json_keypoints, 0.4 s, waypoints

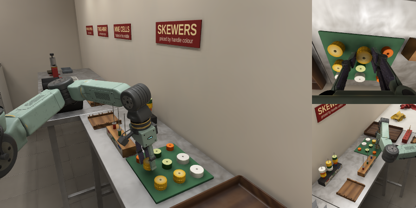R 656 -59 57, 17 1 -99, -3 100 0, 40. Camera 359 -573 489, 50 79 -35, 84 -54 0
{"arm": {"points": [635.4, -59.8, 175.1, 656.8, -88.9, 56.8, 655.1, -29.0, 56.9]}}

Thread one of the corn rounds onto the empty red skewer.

{"arm": {"points": [651.9, -2.8, 247.5, 673.1, -27.2, 129.2, 671.6, 23.2, 129.3]}}
